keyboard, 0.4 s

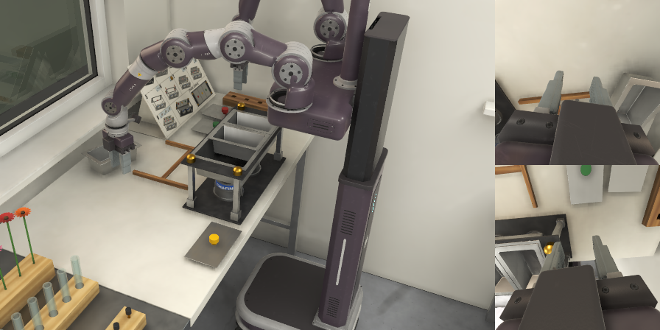R 8 840 1787, 0 100 0, 30 0 95, 47. L -361 982 1448, -1 100 -1, -75 0 66, 44. Base. Camera 1861, 2 55 83, 100 -4 0

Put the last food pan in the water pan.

B 76 -76 0.0
